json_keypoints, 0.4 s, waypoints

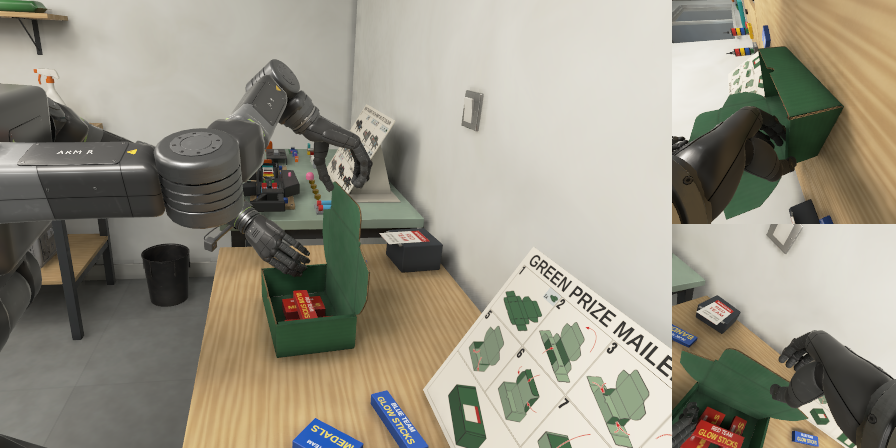R 607 4 1079, 17 1 -99, 99 0 17, 36, tips 15 21 125, 21 73 125, 4 72 125, -13 73 122, -27 75 109. L 540 111 854, 81 0 -59, 0 100 0, 25, tips 15 -27 124, 21 -67 125, 4 -67 125, -13 -67 121, -28 -69 109. Base. Camera 354 -852 1325, 26 90 -35, 97 -26 4
{"right": {"points": [586.3, 3.4, 1197.1, 579.2, 3.9, 1074.1, 634.4, 4.1, 1083.7], "thumb": [14.8, 21.5, 124.6], "index": [20.8, 72.7, 125.2], "middle": [3.9, 72.1, 125.4], "ring": [-12.5, 72.9, 121.7], "little": [-27.3, 74.9, 109.4]}, "left": {"points": [443.2, 110.9, 924.0, 540.4, 133.9, 853.7, 540.4, 88.6, 853.6], "thumb": [14.9, -27.1, 124.3], "index": [21.3, -67.5, 125.0], "middle": [4.5, -67.3, 124.9], "ring": [-12.9, -67.0, 121.4], "little": [-27.8, -69.1, 109.2]}, "base": [0.0, 0.0, 0.000]}

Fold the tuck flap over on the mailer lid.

{"right": {"points": [593.4, 2.0, 1163.2, 593.3, 2.4, 1041.4, 634.1, 2.2, 1048.4], "thumb": [14.9, 29.6, 124.6], "index": [20.8, 65.9, 125.2], "middle": [3.9, 64.0, 125.3], "ring": [-12.7, 64.9, 121.7], "little": [-27.3, 68.1, 109.4]}, "left": {"points": [470.3, 110.0, 881.0, 567.6, 126.4, 810.7, 567.6, 93.9, 810.7], "thumb": [14.9, -34.4, 124.3], "index": [21.3, -62.0, 125.0], "middle": [4.0, -60.8, 124.8], "ring": [-12.9, -60.3, 121.4], "little": [-27.7, -61.1, 109.2]}, "base": [0.1, -0.1, 0.000]}
